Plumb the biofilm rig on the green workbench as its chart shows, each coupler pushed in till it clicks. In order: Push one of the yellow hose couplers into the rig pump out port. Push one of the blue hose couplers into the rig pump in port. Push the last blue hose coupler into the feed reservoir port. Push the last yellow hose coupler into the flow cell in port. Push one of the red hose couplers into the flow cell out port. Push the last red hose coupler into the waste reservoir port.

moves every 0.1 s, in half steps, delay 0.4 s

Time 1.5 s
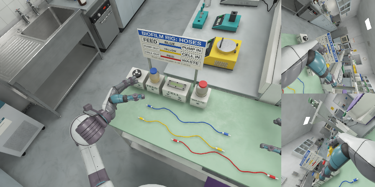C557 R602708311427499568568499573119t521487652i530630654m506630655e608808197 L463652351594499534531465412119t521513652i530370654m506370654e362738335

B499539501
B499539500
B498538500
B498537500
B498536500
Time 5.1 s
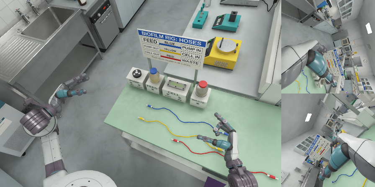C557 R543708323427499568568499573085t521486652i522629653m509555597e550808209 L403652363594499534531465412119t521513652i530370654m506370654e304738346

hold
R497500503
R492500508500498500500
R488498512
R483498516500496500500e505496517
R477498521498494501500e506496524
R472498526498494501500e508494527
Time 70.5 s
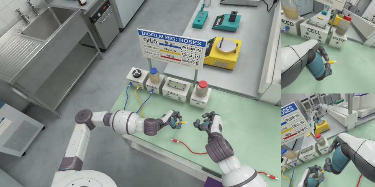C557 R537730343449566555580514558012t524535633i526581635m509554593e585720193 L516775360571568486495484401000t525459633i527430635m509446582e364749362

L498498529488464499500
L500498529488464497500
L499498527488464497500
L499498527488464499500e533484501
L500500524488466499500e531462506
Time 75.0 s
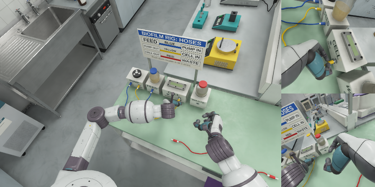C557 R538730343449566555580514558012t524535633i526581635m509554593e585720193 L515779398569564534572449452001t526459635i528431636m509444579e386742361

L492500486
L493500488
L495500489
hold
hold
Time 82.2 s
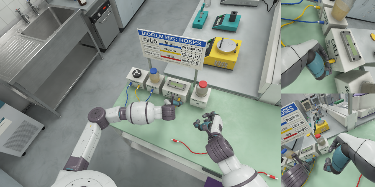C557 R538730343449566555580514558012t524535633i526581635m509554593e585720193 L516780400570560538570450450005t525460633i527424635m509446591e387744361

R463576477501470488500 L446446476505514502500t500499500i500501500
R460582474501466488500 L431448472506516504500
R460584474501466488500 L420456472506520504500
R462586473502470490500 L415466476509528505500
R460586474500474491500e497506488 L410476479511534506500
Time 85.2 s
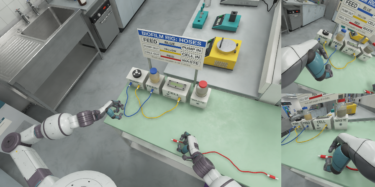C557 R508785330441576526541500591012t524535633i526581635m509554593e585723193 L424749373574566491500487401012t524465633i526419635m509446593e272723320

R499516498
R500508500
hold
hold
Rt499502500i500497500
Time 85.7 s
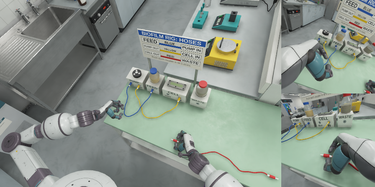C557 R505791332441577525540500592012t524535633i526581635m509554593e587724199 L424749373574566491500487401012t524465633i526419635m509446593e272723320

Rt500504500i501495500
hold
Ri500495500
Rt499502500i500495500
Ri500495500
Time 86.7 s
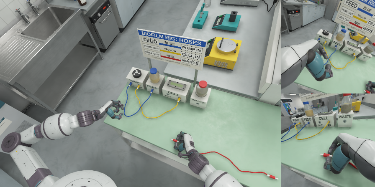C557 R505791332442577525540500592003t525539633i527572635m509554593e587725199 L423749373575566491500487401012t524465633i526419635m509446593e272723320

Rt501517492i503483491
Rm500500496
Rm500500496
Rt501517493m500500496
Rm500500496
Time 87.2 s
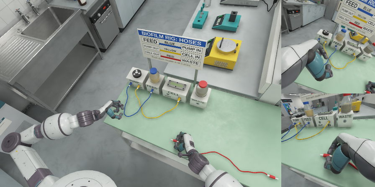C557 R505791332442577525540500592000t525541633i528569635m509553590e587725199 L423749373575566491500487401012t524465633i526419635m509446593e272723320

Rt501517492m500500496
hold
Rm500500496
hold
hold
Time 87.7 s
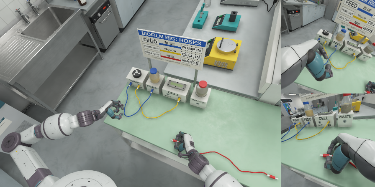C557 R505791332442577525540500592000t525542633i530569636m509554584e587724199 L423749373575566491500487401012t524465633i526419635m509446593e272723320

Rm500502498
hold
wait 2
R505492511498504501500
R506478524499508503500
R501456537500512504500t502515493i501486492
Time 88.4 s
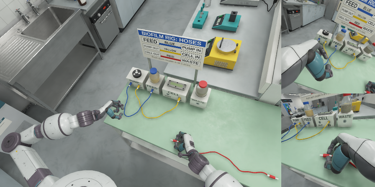C557 R505791332442577525540500592001t525541633i530569636m509556579e587724199 L424749373575566491500487401012t524465633i526419635m509446593e272723320

R496442545498516505500t502511495i500489494m500501499
R489440555497524508500t502508496i498493496
R485452559498530510500
R480468564496534511500t503510495i499492495
R477480567496536511500t503512494i501490494m500499501e501496607
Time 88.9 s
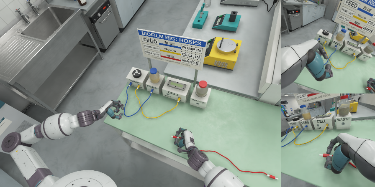C557 R505783339441576529547503588000t523542634i534567635m509556578e587724205 L424749373574566491500487401012t524465633i526419635m509446593e272723320

R477490576496536511500t503513494i501488493e494496621
R479492581496538511500t503515493i502486492e488502626
R484496573496538511500t503516492i502485491
R486498557496538511500
R489498544496538511500
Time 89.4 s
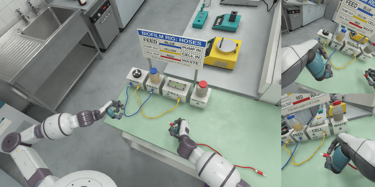C557 R500775357445571544571512570000t524542633i529569635m509556578e588724230 L424749373574566491500487401012t524465633i526419635m509446593e272723320

R488498538496536511500
R488500538496536511500
R489500540494538511500
R489500540494538511500e468496582
R488498538494538511500
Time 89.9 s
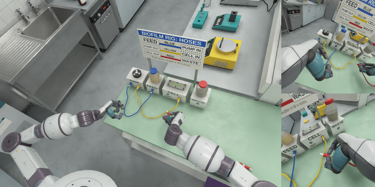C557 R497773373454568558588524541000t524542633i527569636m509556579e583726255 L424749373574566491500487401012t524465633i526419635m509446593e272723320

R489498533493538510500
R490502533493536510500
R491504530496536511500
R491504530496538511500
R490504533496536511500
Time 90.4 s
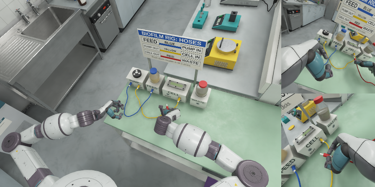C557 R495773383469567568593536508000t524542633i527569636m509556579e574726275 L424749373574566491500487401012t524465633i526419635m509446593e272723320

R488510536494534511500
R486520548495532509500
R487530558497526508500e452512559
R490530551498520505500
R493524534498516505500
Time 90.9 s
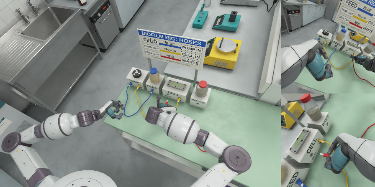C557 R493774392485567572586545476000t524542633i527569636m509556579e564729291 L424749373574566491500487401012t524465633i526419635m509446593e272723320

R498514514t502514493i503486492
R500504504t501510495i502490494m500501499
Rt501507497i501493496
hold
hold
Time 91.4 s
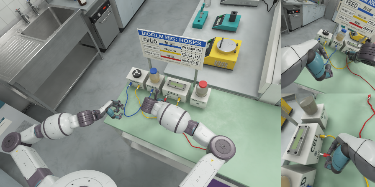C557 R491781403494569572578549461000t524542633i527569636m509556579e555733302 L423749373574566491500487401012t524465633i526419635m509446593e272723320

hold
hold
hold
hold
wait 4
R502502504
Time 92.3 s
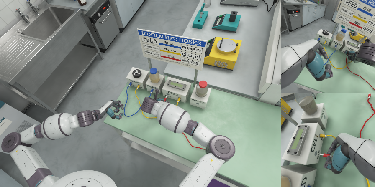C557 R491781403493568573578549461000t524542633i527569636m509557578e555733302 L424749373575566491500487401012t524465633i526419635m509446593e272723320

R506504508
R507506510
R506504508
R504504509
R504504509
R504504509
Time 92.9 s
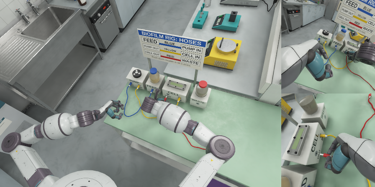C557 R491781404493568573578549461000t524542633i527569636m509557578e555733302 L424749373575566491500487401012t524465633i526419635m509446593e272723320

R506502508
R506500508498500501500
R504498509495498502500
R503494507491498504500
R503494503491498504500
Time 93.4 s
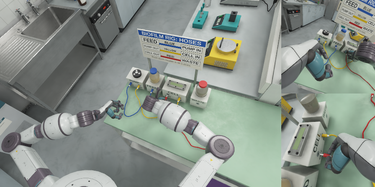C557 R493782407493569573578549461000t524542633i527569636m509557578e554733302 L424749373574566491500487401012t524465633i526419635m509446593e272723320

R503494503490496507500
R503496503492496506500
R503496503495498502500
R502498504
R502496504
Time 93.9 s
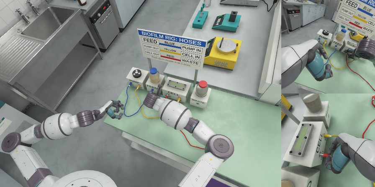C557 R494782408490573568577548459000t524542633i527569636m509557578e554732303 L424749373575566491500487401012t524465633i526419635m509446593e272723320

R504496505
R505498507i502492495m500499501
R504500509t501509496i502490495
R505502511t502511495i503488493
Rt502513494i503487492
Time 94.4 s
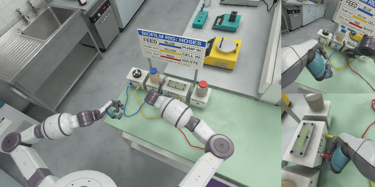C557 R494781409488575565577548459000t523542633i527569636m509557578e554731303 L424749373575566491500487401012t524465633i526419635m509446593e272723320

R500500500t502514493i502485491
Rt503516492i501484490
hold
hold
hold
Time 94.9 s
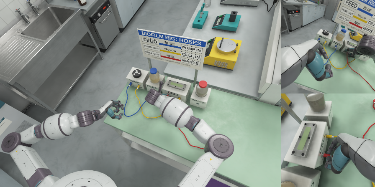C557 R495781410488575565577548458000t523542633i531570636m509556579e553732303 L424749373575566491500487401012t524465633i526419635m509446593e272723320

R500500500
Rt503515493
Rt503511495i503488492m500500499
R501500502t503507497i502492495m500501498
R503498507m500501499
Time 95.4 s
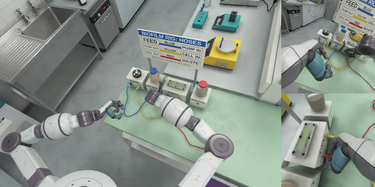C557 R495781410488575565577548459000t523542633i527569636m509556579e553732303 L424749373575566491500487401012t524465633i526419635m509446593e272723320

R505498511t502507497i501491495
R506498513t502509496i501489494m500500501
R506500515t502510495i502488492
R508500514t503512495i503486492
R508500514t504513494i503485491
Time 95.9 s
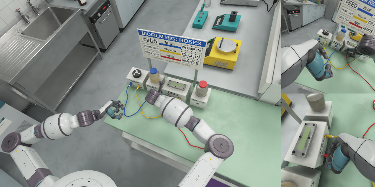C557 R495781410488575565577548459000t523542633i528570636m509556577e553731304 L423749373575566491500487401012t524465633i526419635m509446593e272723320

R508500514t505515494i504484490
R507500516t505515493
R506500515
R507500512
R507500512
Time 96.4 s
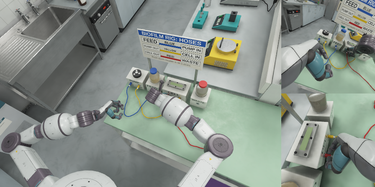C557 R496781412488575565577548459000t521543632i529570636m509556578e553731304 L423749373575566491500487401012t524465633i526419635m509446593e272723320

R508500514
R508502514
R507502512
R506502508
R505502507
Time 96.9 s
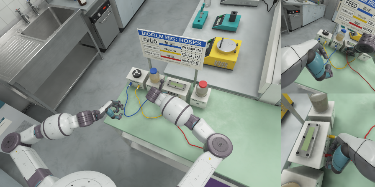C557 R496781413488575565577548459000t521543632i527570636m509556578e552731304 L423749373575566491500487401012t524465633i526419635m509446593e272723320

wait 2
R501502502t503511496i502488494
R499502498t501503499i501496498
R499502498t500499500i500501500
R500500496 L504500498
R502490490t500499500i500501500 L520504491500504500500
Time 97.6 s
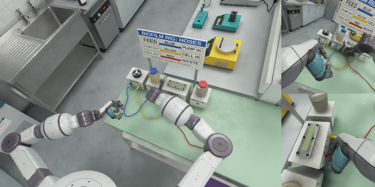C557 R496781413488575565577548459000t521543632i527570636m509556578e552731304 L423749373575566491500487401012t524465633i526419635m509446593e272723320

R505478481t500499500i500501500 L544508481503508501500
R506460464501496497500t499497500i499504500 L568512470503512501500
R510448449503490497500t501493500i499509499m500499505 L582516464503514501500e559508559
R520442436504488494500t502493500i499510499m500498509 L591518458503514501500e566508565
R533444426504486494500t502495501m500498509 L594518456504516500500e575512565
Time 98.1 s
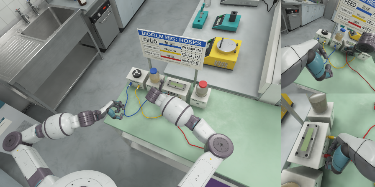C557 R496778411488575565577548459002t521541632i527571636m509556578e554731303 L428750371574566489497487401012t524465633i526419635m509446593e275723324

R547452424504482494500t502499501i500503500m500499509 L596518455504516500500e581516565
R563462426505480491500t501499501i499503500m500500506 L595516458504516500500e586514560
R571468427505480491500t501495500i499505500 L597518457503516501500e591516558
R572466425505482491500t500492500i499508500m500500502 L597520457503516503500e597516556
R570466425506482493500t500490502i499510502 L594520456505516502500e594514550
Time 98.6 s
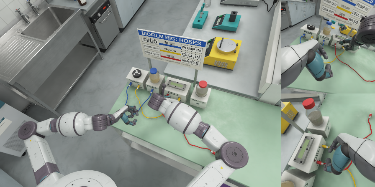C557 R503764394484573567584545470013t523534633i526582635m509554588e567724288 L452755360571568481484490402012t524465633i526419635m509446593e294726341

R570468425506482493500t498489508i498511508 L594516456504516500500e598514544
R572468425505482491500t497489514i497511513 L594516456503516501500e600516539
R572466426505482491500t498490515i497510515 L596518455504516500500e600514534
R571466427506482493500 L595518458504516500500e598514529
R570468425506482493500t500498505 L595520458503516501500e600516524
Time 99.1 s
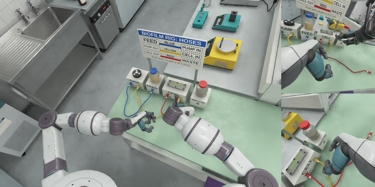C557 R522755374479571567591539488029t524524636i524593638m509554592e582721257 L478760349567570473469493405012t524465633i526419635m509446593e319730355

R572468425506482493500t500498502 L594518456503516501500e600512519
R572468425508482492500t500499501 L594518456504516500500e602508514
R572466425508482492500t500499500 L595518458504516500500e603506509
R570466425507480490500 L594520456504518500500e600506504
R571468427507478490500 L594522456504518500500e600506499
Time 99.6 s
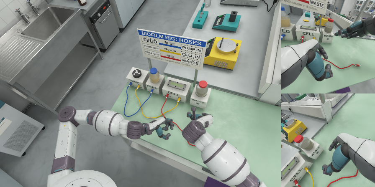C557 R541746354473569567595532505044t521514652i521603653m509554592e588719220 L504765337561571465454495411012t524465633i526419635m509446593e347733363

R572468426507478490500 L593528459504518500500e596510495
R572468425508482492500 L591536460504516500500e594512491
R570466425507486495500 L588540461504516498500
R564470432505486496500 L577544466503514501500
R557472442504486494500 L566544471503512501500
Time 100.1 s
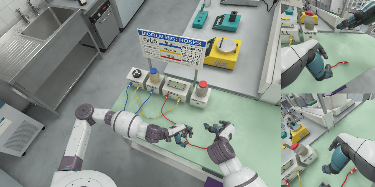C557 R560738334466568565594522525045t521513652i521603653m509554592e583720183 L529771325553574458440498420012t524465633i526419635m509446593e375734364

R547478453504488494500e472514447 L554534478504510498500
R536484462505490496500 L540526482502508499500
R520492480 L521516493502504499500
L506506499
hold
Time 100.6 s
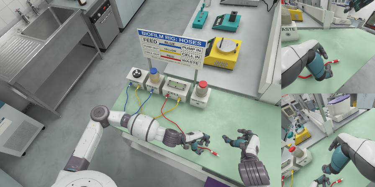C557 R576730317462567564591515538045t521513652i521603653m509554592e573722161 L549782316547575454430499429012t524465633i526419635m509446593e396738360

hold
hold
hold
hold
R499500498 L499500498
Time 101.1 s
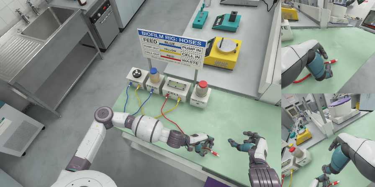C557 R579729315461566564590514541045t521513652i521603653m509554592e571723158 L552784315546576453429500430012t524465633i526419635m509446593e399739359

hold
L502498499
hold
L500500500
L507502497500496500500
L521502493498486501500
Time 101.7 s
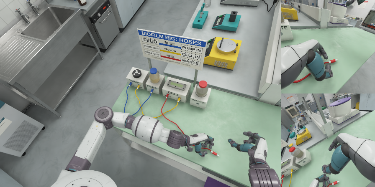C557 R579729315461566564590514540045t521513652i521603653m509554592e571723158 L552784314546576453429500430012t524465633i526419635m509446593e399739359

L530506489498478501500
R502502499 L530514489500478500500
L522522490502484499500
L510528498502492499500
L502528499
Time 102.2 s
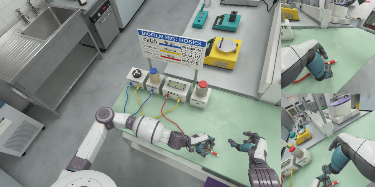C557 R578729315461566564590514540045t521513652i521603653m509554592e571723158 L555784314549575456433499425012t524465633i526419635m509446593e403743357

L500520500
L500512500
hold
hold
Lt499499500i500501500
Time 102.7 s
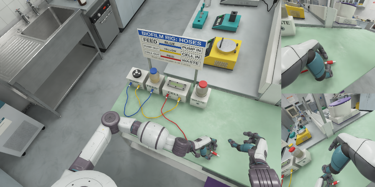C557 R579729315461566564590514540045t521513652i521603653m509554592e571723158 L559790312553575461441500419012t524465633i526419635m509446593e407750354

Lt499496500i500505500
hold
Li501505500
Lt500497500i501505500
Li501505500
Li500505500
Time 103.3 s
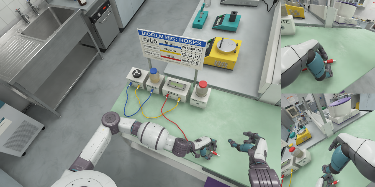C557 R579729315461566564590514540045t521513652i521603653m509554592e571723158 L559791312553575461441500419010t525464633i526422635m509446593e407750354

Lt499497500i500505500
Lt500496500i500499500
Lt500497499i501503498
Lt501490496i502510495m500500497
Lt501485493i503516492m500501496
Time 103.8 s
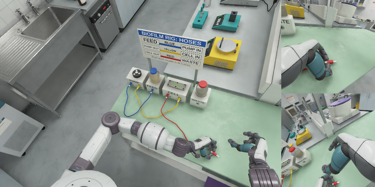C557 R579729315461566564590514540045t521513652i521603653m509554592e571723158 L559791312553575461441500419003t525460633i527428635m509446593e407750354

Lt501484492i503516491
Lm500500496
Li502516491m500500496
Lm500500496
Lm500500496
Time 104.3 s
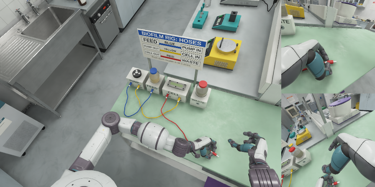C557 R579729315461566564590514540045t521513652i521603653m509554592e571723158 L559791312553575461441500419000t525458633i528430635m509446590e407750354

hold
Lt501484492m500500496
L500500500500498500500
L498490505498494501500m500499497e499490503
L497476512496490500500t501485493i500514491m500499498
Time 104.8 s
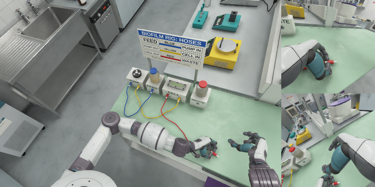C557 R579729315461566564590514540045t521513652i521603653m509554592e571723158 L559791313553575461441500419000t525458633i530430636m509446584e407750354

L492456526493484499500t501489495i500511494m500499498
L488444538492476497500t501492496i500508495m500499498
L486444548490472498500t502493497i502507496
L485458550488470499500t502491496i501509495
L488474542488468499500t502489495i502510494
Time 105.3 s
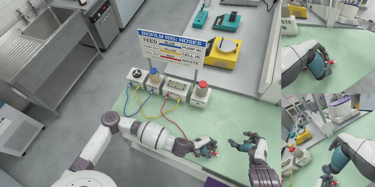C557 R579729315461566564590514540045t521513652i521603653m509554592e571723158 L559788314555574462446498416000t524458633i527430636m509445580e406748355

L490486533488466499500t502487494i502512493
L492492527488464499500t502486493i503513492
L491494528488464499500t502484492i503515491
L489498535488464499500t503484492e510508493
L489498540488464499500e509486500
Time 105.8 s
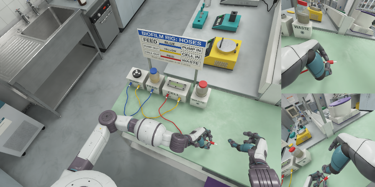C557 R579729315461566564590514540045t521513652i521603653m509554592e571723158 L555776326566570471470489405000t524458633i527430635m509444578e404749355

L488498542488464499500e509466505
L489498544488464499500e510458507
L487498545488466499500e511454506
L487498545488466499500e511456504
L487496545488464499500e514454502
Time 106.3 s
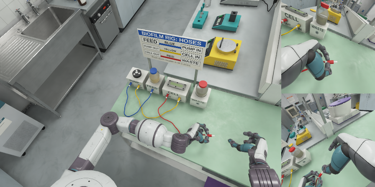C557 R579729315461566564590514540045t521513652i521603653m509554592e571723158 L552775337574566487502478402000t524458633i531431636m509444578e406748355

L489496544488464499500e519468498
L489496544488466499500e516474497
L489496544487466499500e516468497
L489496540487464499500e517480495
R500500500 L493498534488464499500e522498490
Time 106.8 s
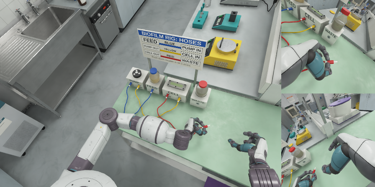C557 R579729315461566564590514540045t521513652i521603653m509554592e571723158 L549774349578563505532467411000t524458633i531431636m509444578e409737356

L493500529488466499500e526502489
L493504529488466499500e526488491
L492508536488466499500t504483492e523476492
L490510546489468500500e515486494
L487518554491474500500e509504496
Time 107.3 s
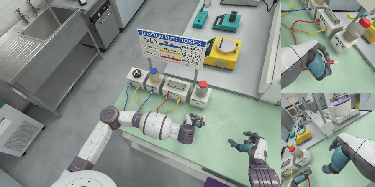C557 R579729315461566564590514540045t521513652i521603653m509554592e571723158 L546773361575562522557456431000t524458633i531431636m509444578e413734354

L488530556491478500500
L490528546493482499500
L493520529496486500500t503485492i499514492
L496512511t504483491i500516491
L498504501500496500500t504487493i500512493
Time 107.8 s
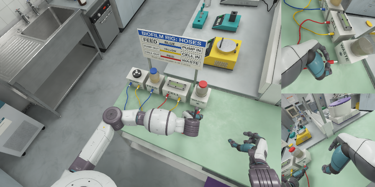C557 R579729315461566564590514540045t521513652i521603653m509554592e571723158 L543777373568564536573449454000t525458634i531430636m509444578e417733353

L500500500t503490495i502509495
Lt502493497i501506497
hold
hold
L503502501
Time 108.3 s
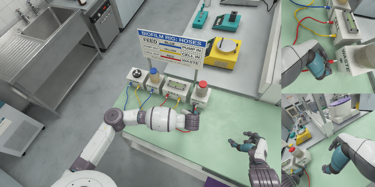C557 R579729315461566564590514540045t521513652i521603653m509554592e571723158 L541780378565565540576447462000t526457633i527431636m509444578e418735352

L504504505
L508504508
L506504508
L507504506
L507504506
